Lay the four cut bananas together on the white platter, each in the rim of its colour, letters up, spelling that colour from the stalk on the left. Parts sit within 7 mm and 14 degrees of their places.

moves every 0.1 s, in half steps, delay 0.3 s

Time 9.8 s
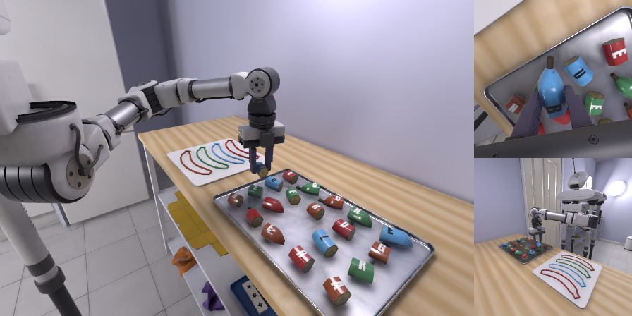C526 R509574394500600500596500528032e423531426

R454500596500504500500
R455500597
R454500596500504500500
R454500596
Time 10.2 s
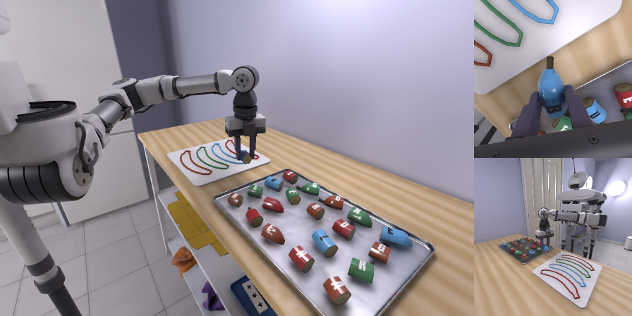C526 R499574414500600500597500526032e408529425

R454500596501502501500
R454500596501504501500
R455500594
R455504591500502500500
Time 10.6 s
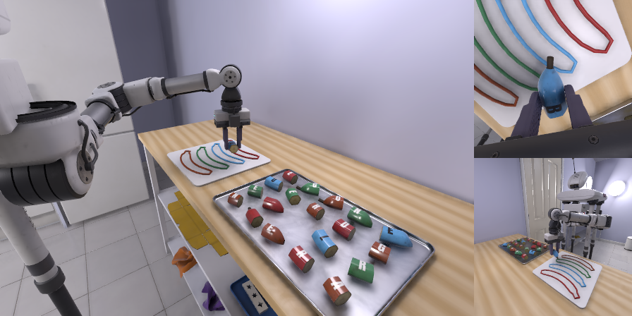C526 R489574435500600499597500524032e399531424

R459510587500504500500
R464516575
R470518562503502500500
R479514543
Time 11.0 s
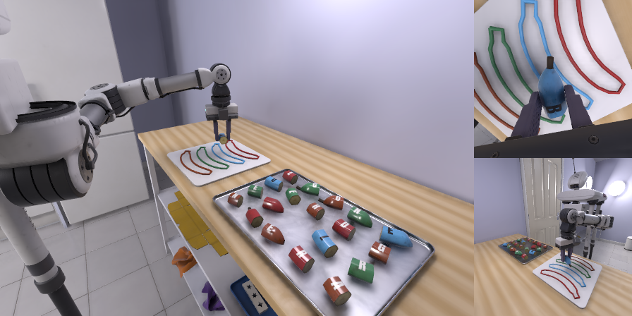C526 R479575455500600499598500521032e396532424

R486512528
R494506513
hold
hold
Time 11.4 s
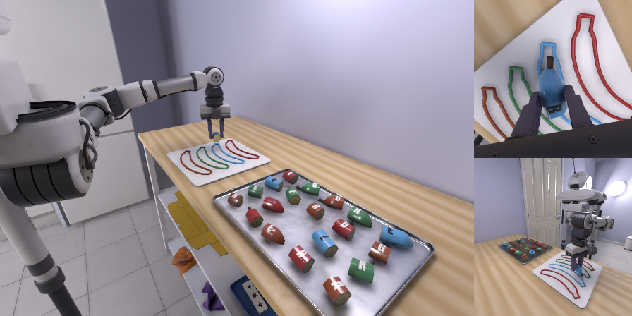C526 R474578467500600500598500520032e395534424

R500500500
R500502500
R503514497500502500500
R504528496
R503536497
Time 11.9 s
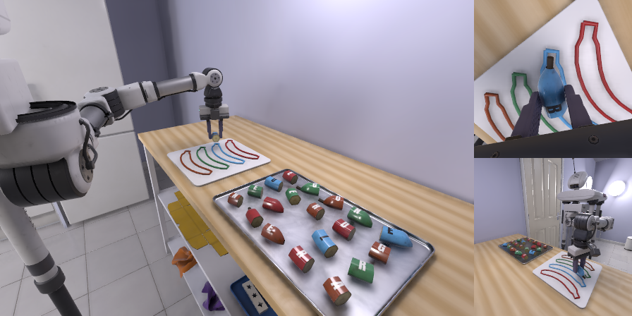C526 R473579468500600500598500520032e395534424

R500536497
R499528499
R500520500500500500512
R500512500
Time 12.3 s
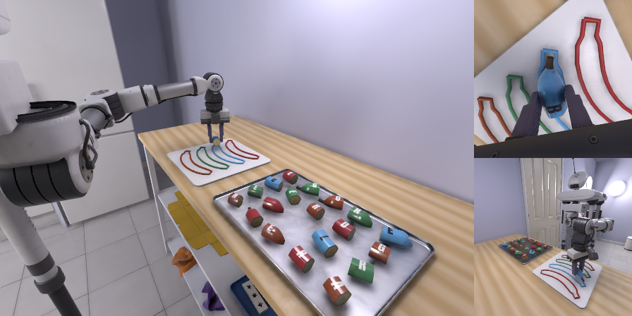C526 R474585468500600500598500519032e394537424

hold
hold
R500500500
hold
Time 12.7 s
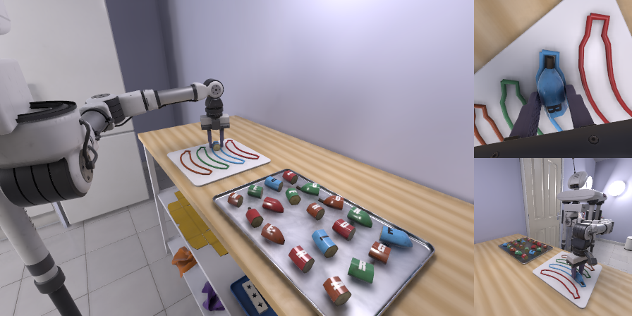C526 R473589467500600500598500519044e394539424

hold
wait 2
R500486500
R500472500
R503456497
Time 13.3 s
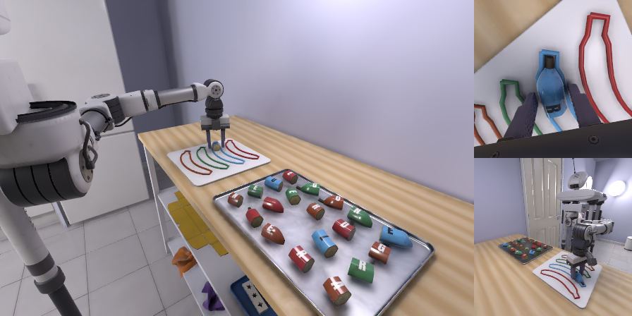C526 R473589467500600500598500519044e394539424

R507448490
R516452471
R525466449
R535478429
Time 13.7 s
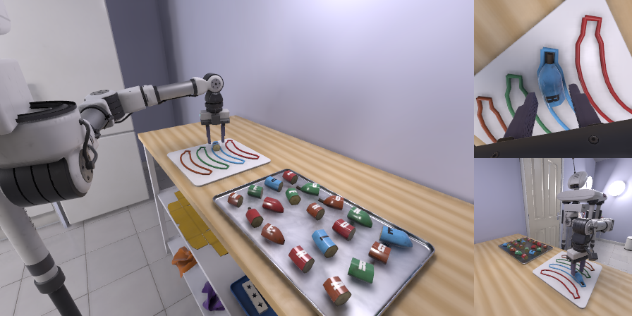C526 R474580467500600500598500519044e395534424

R543488414
R548494406e520504505
R551498403e527504506
R550500400
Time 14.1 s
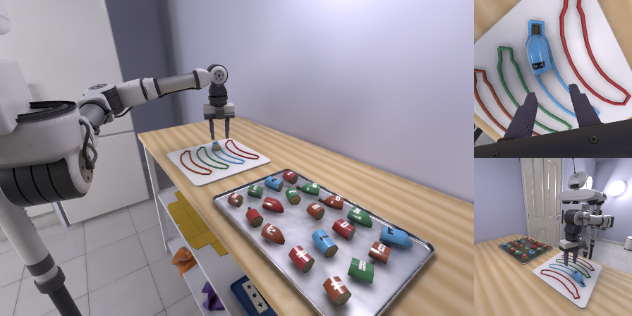C526 R481575452500600501598500519044e396531424

R549500401
R549500401
R549500404
R551500403
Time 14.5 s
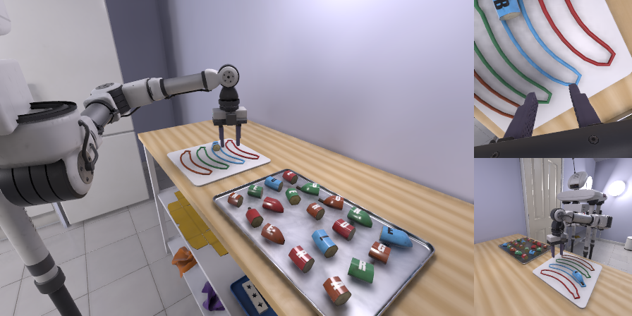C526 R492575431500600501598500519044e402531425

R549500401
R549500401
R548500403
R551500403
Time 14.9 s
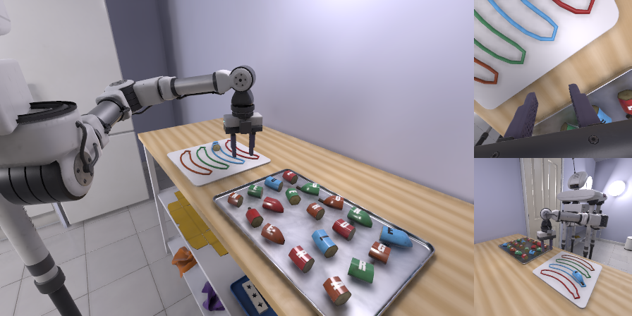C526 R502575410500600501598500519044e414529425

R551500403
R549500401499498499500
R548500403
R548500403
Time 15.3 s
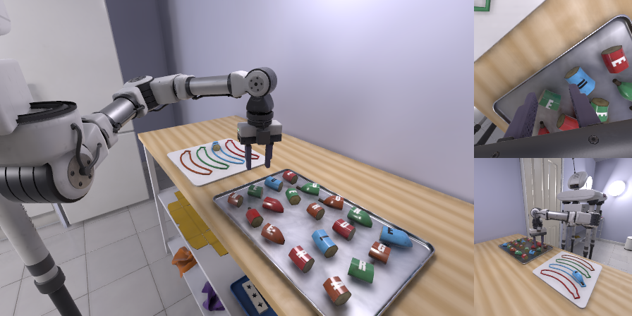C526 R514575386500600500598500519044e430526424

R551500403
R551500403
R549500404
R547506407
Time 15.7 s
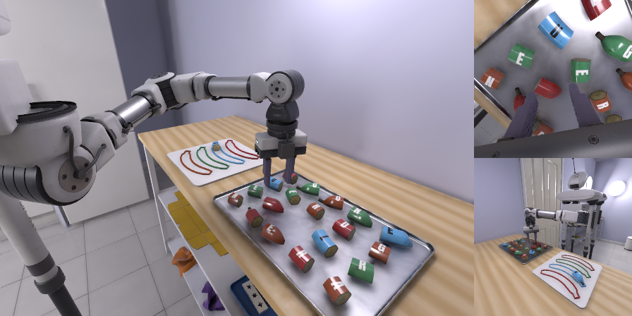C526 R524575365500600500598500520044e448524418

R545510411
R539518422
R531522436
R522520455
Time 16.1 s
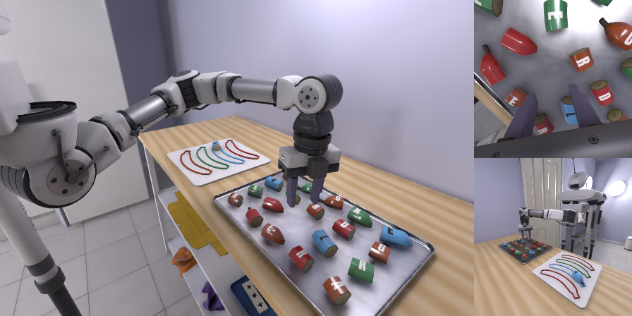C526 R533576348500600500598501520044e466523408

R516514471
R508508485
hold
hold
